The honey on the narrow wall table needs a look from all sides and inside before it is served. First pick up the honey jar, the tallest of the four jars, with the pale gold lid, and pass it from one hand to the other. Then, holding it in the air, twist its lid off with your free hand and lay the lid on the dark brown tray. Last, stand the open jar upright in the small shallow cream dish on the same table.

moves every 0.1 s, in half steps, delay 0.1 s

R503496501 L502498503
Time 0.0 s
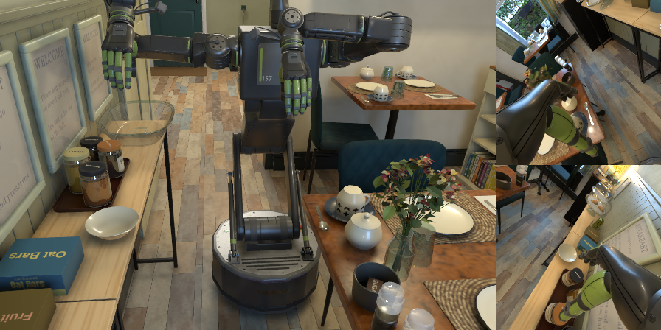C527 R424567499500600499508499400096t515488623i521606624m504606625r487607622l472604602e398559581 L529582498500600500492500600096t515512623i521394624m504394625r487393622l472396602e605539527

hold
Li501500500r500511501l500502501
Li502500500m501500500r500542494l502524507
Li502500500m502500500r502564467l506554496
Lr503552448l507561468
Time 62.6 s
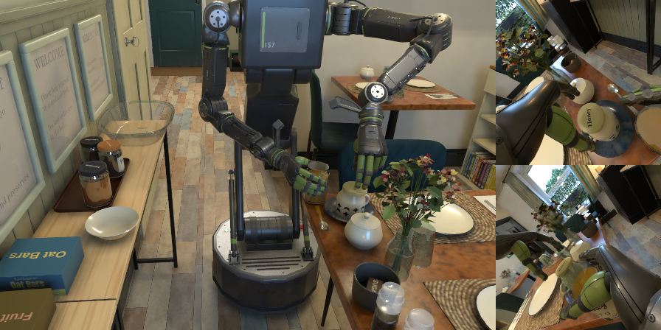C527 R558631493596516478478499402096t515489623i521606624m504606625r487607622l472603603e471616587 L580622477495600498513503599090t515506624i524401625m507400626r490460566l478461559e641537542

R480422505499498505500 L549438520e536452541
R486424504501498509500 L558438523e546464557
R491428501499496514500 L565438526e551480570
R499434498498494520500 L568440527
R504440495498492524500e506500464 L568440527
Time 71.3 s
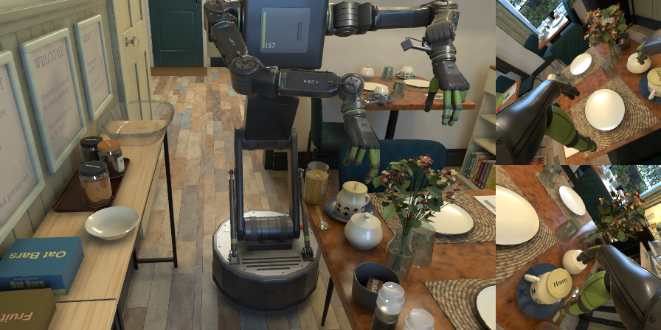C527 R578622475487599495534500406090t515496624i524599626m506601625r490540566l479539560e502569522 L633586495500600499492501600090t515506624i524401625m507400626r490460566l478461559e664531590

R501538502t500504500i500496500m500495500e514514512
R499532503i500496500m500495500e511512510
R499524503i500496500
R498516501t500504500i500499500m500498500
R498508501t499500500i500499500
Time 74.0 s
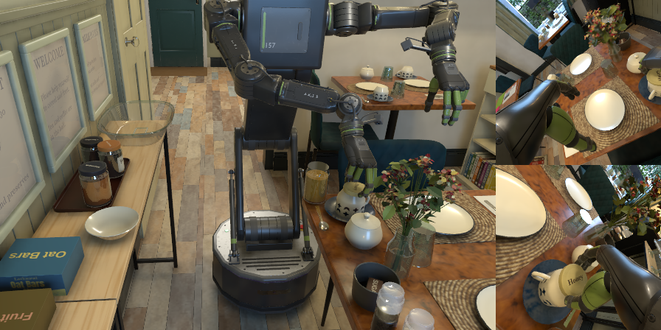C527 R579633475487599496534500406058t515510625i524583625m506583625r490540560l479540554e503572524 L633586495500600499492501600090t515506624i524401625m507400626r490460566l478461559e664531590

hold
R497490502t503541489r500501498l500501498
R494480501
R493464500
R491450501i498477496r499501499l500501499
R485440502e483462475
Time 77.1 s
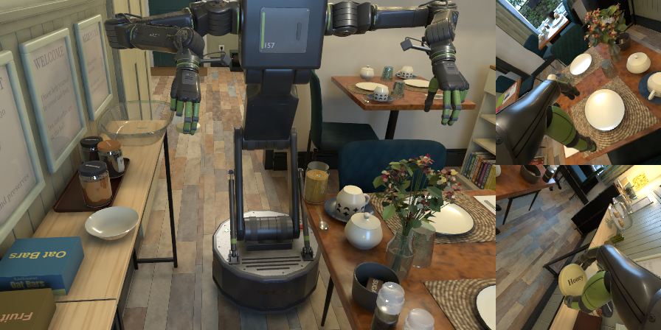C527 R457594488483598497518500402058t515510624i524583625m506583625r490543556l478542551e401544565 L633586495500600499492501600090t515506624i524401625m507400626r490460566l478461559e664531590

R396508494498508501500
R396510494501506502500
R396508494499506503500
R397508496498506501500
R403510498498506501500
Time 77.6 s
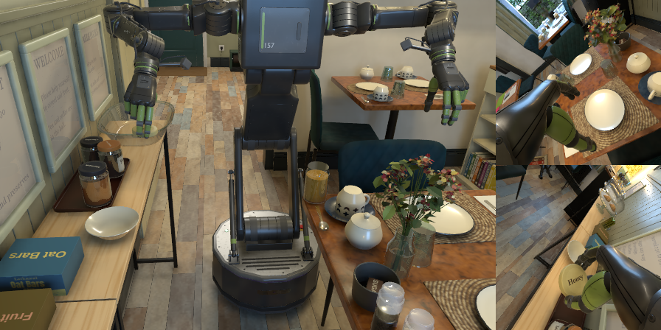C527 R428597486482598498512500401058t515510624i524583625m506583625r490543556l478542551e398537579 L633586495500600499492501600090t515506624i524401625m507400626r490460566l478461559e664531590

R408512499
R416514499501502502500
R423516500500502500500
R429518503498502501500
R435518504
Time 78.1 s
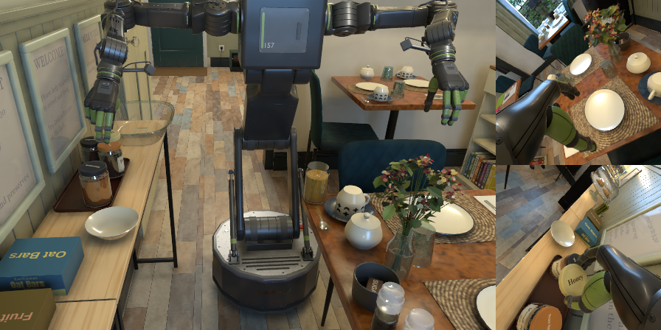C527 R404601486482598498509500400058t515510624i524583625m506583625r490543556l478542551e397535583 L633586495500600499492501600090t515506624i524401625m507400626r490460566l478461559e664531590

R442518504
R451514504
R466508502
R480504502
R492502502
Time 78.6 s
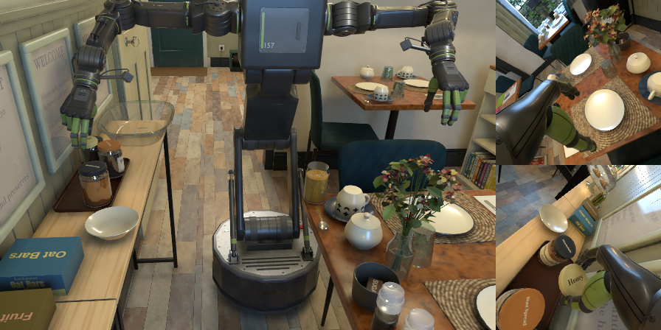C527 R391606486481598498508500400058t515510624i524583625m506583625r490543556l478542551e397535583 L632586495500600499492501600090t515506624i524401625m507400626r490460566l478461559e664531590

hold
hold
hold
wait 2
R504496502
hold
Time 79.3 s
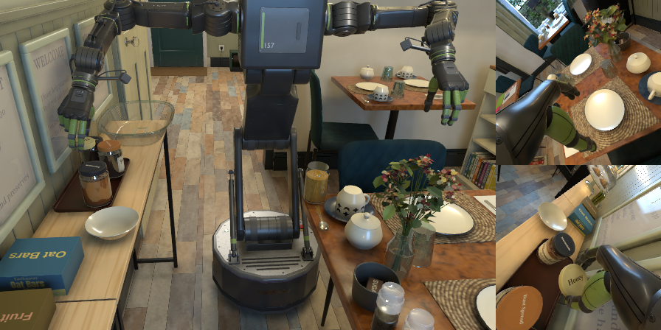C527 R391606486481598498508500400058t515510624i524583625m506583625r490543556l478542551e397535583 L632586495500600499492501600090t515506624i524401625m507400626r490460566l478461559e664531590

hold
hold
R499504503
R499512503499500498500
R498526501
R496536500501500497500
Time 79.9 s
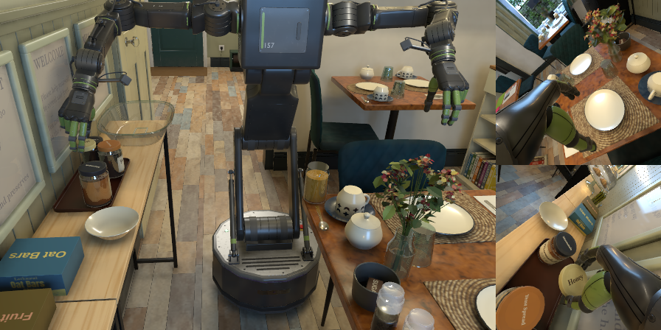C527 R390609486482598498508499400058t515510624i524583625m506583625r490543556l478542551e397536582 L632586495500600499492501600090t515506624i524401625m507400626r490460566l478461559e664531590

R496546500
R494552501499500498500
R495556503
R495556503
R497554502
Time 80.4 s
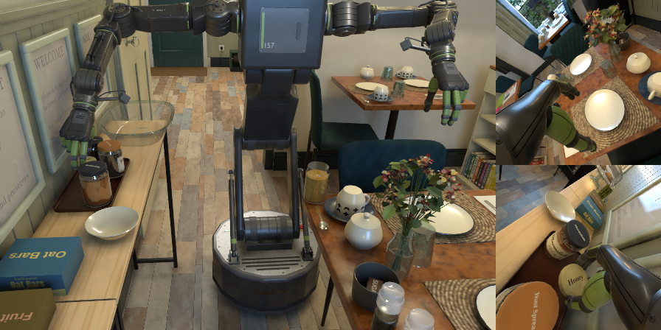C527 R389625486483599498508499400058t515510624i524583625m506583625r490543556l478542551e398541577 L632586495500600499492501600090t515506624i524401625m507400626r490460566l478461559e664531590

R496550500
R494544501
R497534502
R497524502e503508486
R498516501
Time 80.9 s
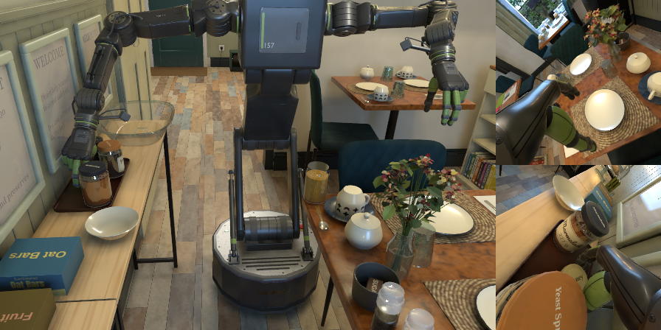C527 R388637486483599498508499400058t515510624i524583625m506583625r490543556l478542551e400546572 L632586495500600499492501600090t515506624i524401625m507400626r490460566l478461559e664531590

R498508501
R500506504
R501500502
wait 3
Rt502532494i498483498m501484497
Rt501511500i499494500m500495500
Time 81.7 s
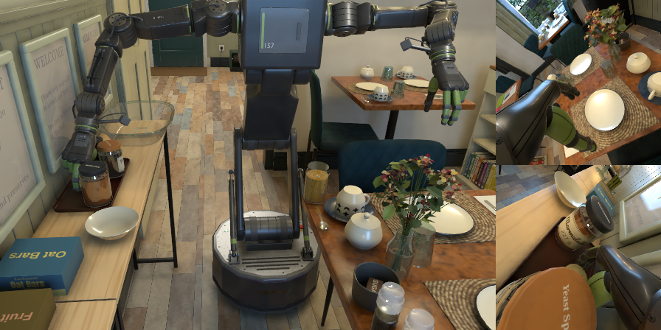C527 R387638486483599498508499400058t515510624i524583625m506583625r490543556l478542551e400547571 L633586495500600499492501600090t515506624i524401625m507400626r490460566l478461559e664531590

Rt500499500i500501500m500501500
Rt500497500i500503500m499503500
Rt500496500i500506500m500505500
Rt501485499i500514500m500516500r500498504l500499501
Rt501488499i500515500m501513500r500499503l501498505
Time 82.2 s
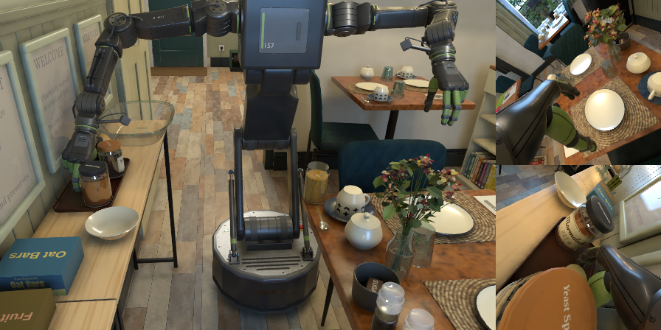C527 R387638486483599498508499400068t514505625i523587625m506588625r490543556l478542551e400547571 L633586495500600499492501600090t515506624i524401625m507400626r490460566l478461559e664531590

Rt500493499i500516498m500506499r500498507l500499504
Rt500501500i500502499l500499503
R501488502i500496500m500498500r500500504l500500502
R501474502i500494501r500500502
R501454502r500500502l500500502
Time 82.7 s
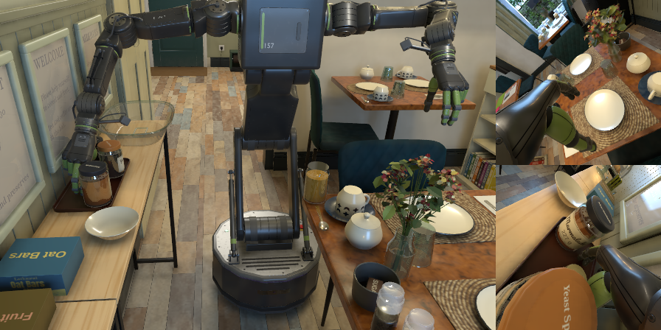C527 R387637486483599498508499400086t515497624i523598625m506596625r490541564l478540556e400546572 L632586495500600499492501600090t515506624i524401625m507400626r490460566l478461559e664531590

R503438501
R503424501r500500502l500500502
R503416501
R510414501l501500501
R520416502
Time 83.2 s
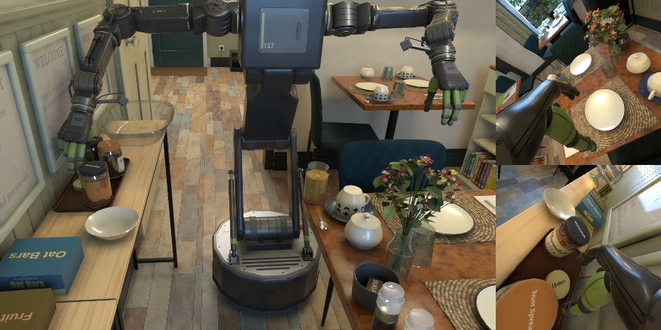C527 R388618485483599498508499400085t515497624i523597625m506596625r490541566l478540559e398538579 L632586495500600499492501600090t515506624i524401625m507400626r490460566l478461559e664531590

R538424501l501499501
R558432500
R577442500
R592452501500498500500t500495500i500505500m500506500
R599464501500496500500t500494500
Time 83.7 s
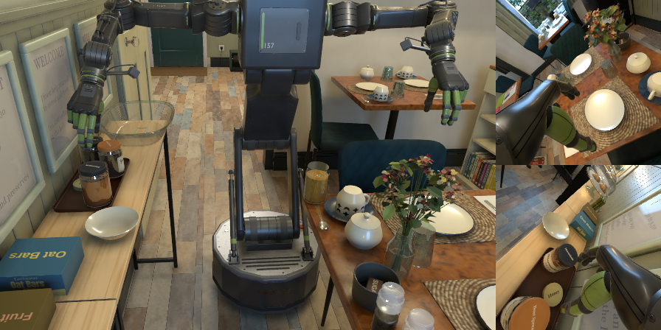C527 R403600485483598498509499400085t515497624i523597625m506596625r490541566l479539560e397535583 L632586495500600499492501600090t515506624i524401625m507400626r490460566l478461559e664531590

R603472504500494500500
R606480506500490500500i500501500
R607488508498488501500
R607490508499490503500
R607490508501490502500
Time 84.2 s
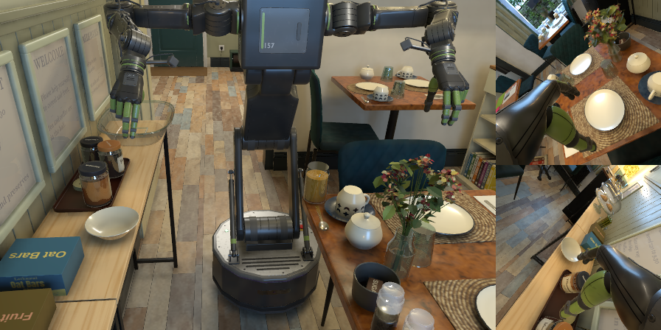C527 R432595486482598495516498401096t515491624i523603625m506602625r490541566l479539560e398539576 L633586495500600499492501600090t515506624i524401625m507400626r490460566l478461559e664531590

R607490508501488502500
R606492509499488503500e517520439
R608490510498488501500
R608490510498488501500
R608494510501488502500
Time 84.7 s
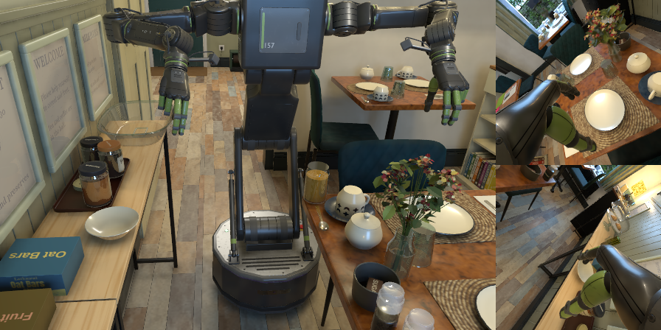C527 R461592488480598493527498404096t515491624i523602625m506602625r490541566l479539560e404545559 L633586495500600499492501600090t515506624i524401625m507400626r490460566l478461559e664531590

R606494509499490503500
R607500511499490503500
R606508513501490502500
R603516515500492500500
R603520515498492501500e577528430
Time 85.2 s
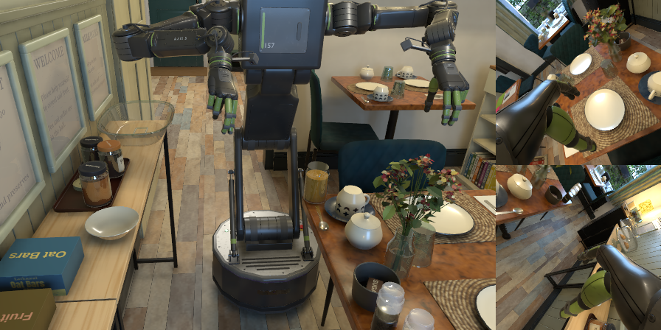C527 R491593490479597491536499407096t515491624i523602625m506602625r490541566l479539560e421555536 L633586495500600499492501600090t515506624i524401625m507400626r490460566l478461559e664531590

R603524515499492503500
R603524515499492503500
R601524516500492500500
R600524515498492501500
R601524516498492501500e598518465
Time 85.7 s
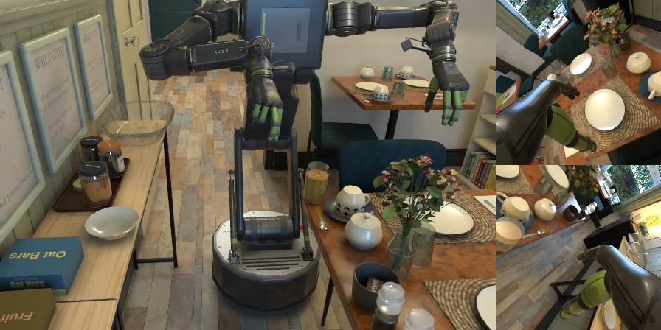C527 R520600493478597490543500410096t515491624i523602625m506602625r490541566l479539560e446563521 L633586495500600499492501600090t515506624i524401625m507400626r490460566l478461559e664531590

R601524516498492501500
R597522514500492500500
R594524513500494500500
R585528514498496501500
R575532513499496498500e574514502
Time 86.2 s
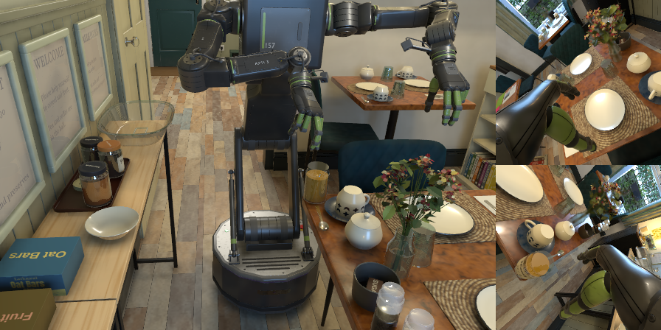C527 R548608497477597488548500412096t515491624i523602625m506602625r490541566l479539560e473568517 L633586495500600499492501600090t515506624i524401625m507400626r490460566l478461559e664531590

R559530509499496498500
R544526507
R528520504
R515510502
R507504503
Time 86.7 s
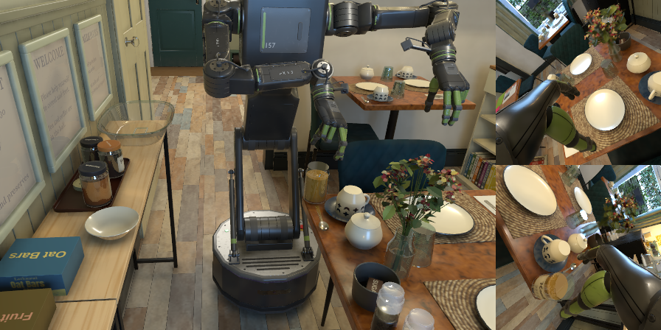C527 R561615498477596487550500413096t515491624i523602625m506602625r490541566l479539560e483571518 L633586495500600499492501600090t515506624i524401625m507400626r490460566l478461559e664531590

hold
hold
hold
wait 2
R494498501
hold
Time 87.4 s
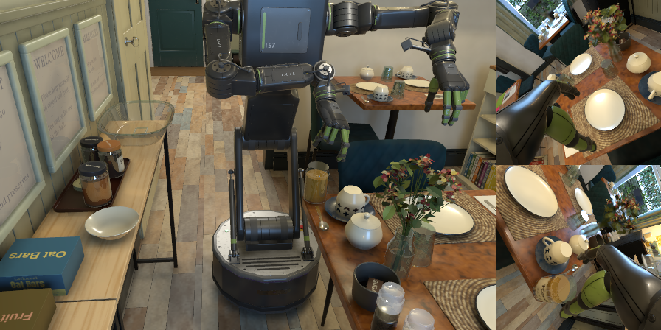C527 R562616498478597487550500413096t515491624i523602625m506602625r490541566l479539560e483571518 L633586495500600499492501600090t515506624i524401625m507400626r490460566l478461559e664531590

R496498500
hold
hold
R497504502
R494512501
R491522501
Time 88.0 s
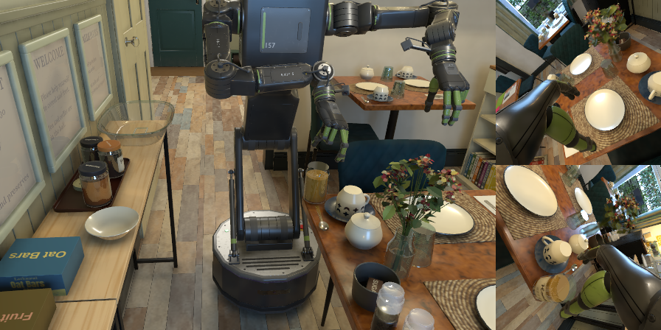C527 R561617498478597487550500413096t515491624i523602625m506602625r490541566l479539560e482572519 L633586495500600499492501600090t515506624i524401625m507400626r490460566l478461559e664531590

R490532499
R488538500
R487540498
R489540497e492512507
R489538497t500506500i500497500m500495500e494510506
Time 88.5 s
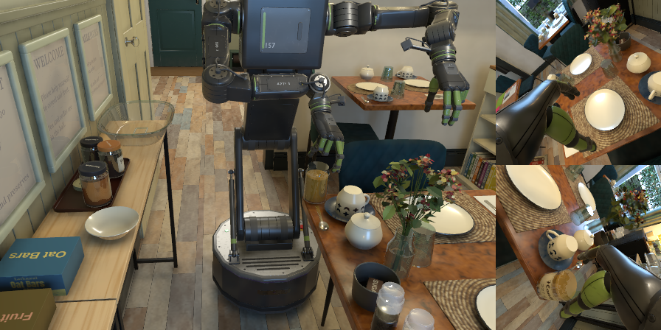C527 R559627497477597487550500413096t515491624i523602625m506602625r490541566l479539560e480576521 L633586495500600499492501600090t515506624i524401625m507400626r490460566l478461559e664531590

R491532496e494510506
R490526499t500505500i500497500m500495500
R493518500t500503500i500496500m500496500
R495510499i500496500
R497504499i500501500m500499500
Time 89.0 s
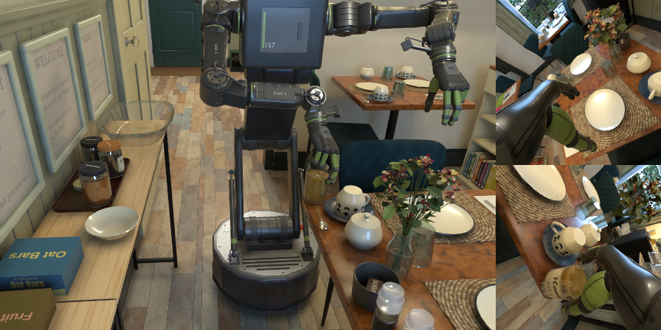C527 R557635496477597487550500413083t515498624i523597626m506596625r490541566l479539560e478578522 L633586495500600499492501600090t515506624i524401625m507400626r490460566l478461559e664531590

Rt500506501i500499500m500497500r500500499l500500499
Rt500501500m500499500
Rt500505500i500497500m500497500
Rt500502499i500497499m500495500
Rt500503500i500497500l500500501
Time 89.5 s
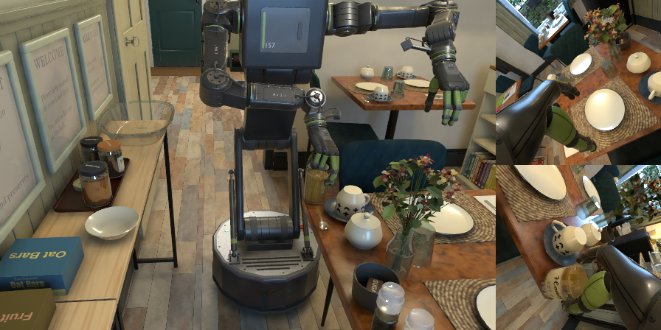C527 R557635496478597487550500413074t515504625i523594626m506592625r490540566l479539559e478579522 L633586495500600499492501600090t515506624i524401625m507400626r490460566l478461559e664531590

Rt500504500i500496500m500495500
Rt500505500i501495500m500495500
Rm500495500
Rt500499500i500496500m501500500
Ri500495500m500501500
Ri500495500
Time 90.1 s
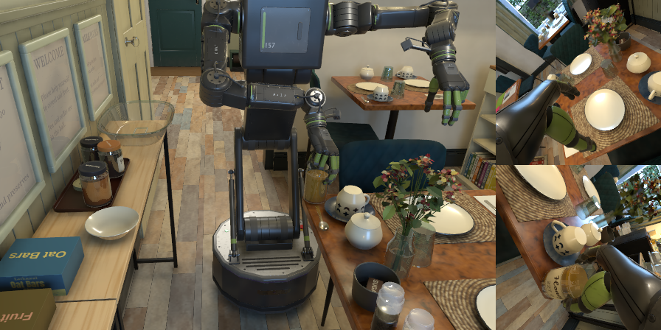C527 R557635496478597487550500413068t515505624i524586625m506588625r490540566l479539560e478579522 L633586495500600499492501600090t515506624i524401625m507400626r490460566l478461559e664531590

Ri500495500
R498498504t500515500i499494500m500493499r500500499l500500499
Rt501530497i499487499m500485498r500500497l501500497
Rt503542492i498480498m500480496
Ri498479497r500500497l501501497
Rt504541491i498477497m500479496r500500497l501500497
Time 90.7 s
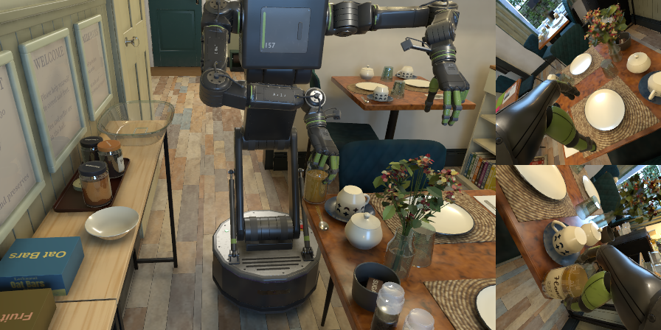C527 R557635496477597487550500413062t515508625i524584625m506586625r490540563l479539557e478579522 L633586495500600499492501600090t515506624i524401625m507400626r490460566l478461559e664531590

hold
Rr500500497l500500498
hold
Rr500501497l500500498
R498496501
R497490502l500501498
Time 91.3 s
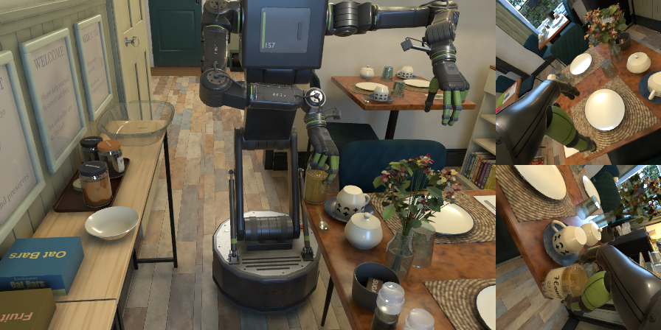C527 R557635496477597487550500413062t515508625i524584625m506586625r491541558l479539553e478579522 L633586495500600499492501600090t515506624i524401625m507400626r490460566l478461559e664531590

R497482502r499501498
R493466500
R487452498
R478440495r500502499l500501499
R466438490e469468484
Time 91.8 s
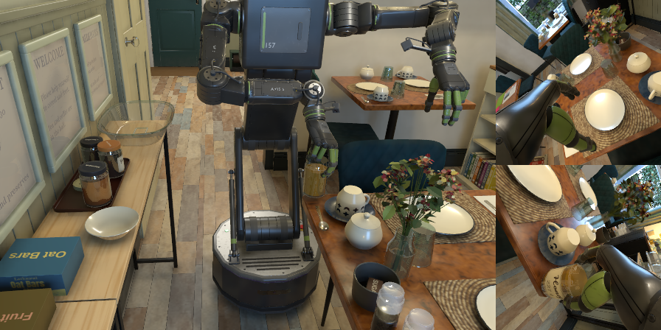C527 R554626496478597487550500413062t516508625i524584625m506586625r490542556l478541551e475575520 L633586495500600499492501600090t515506624i524401625m507400626r490460566l478461559e664531590

R448438480e453464484
R433442475e437466489
R423444469e429464494
R417446466e423462500
R413450464500502500500e422464507
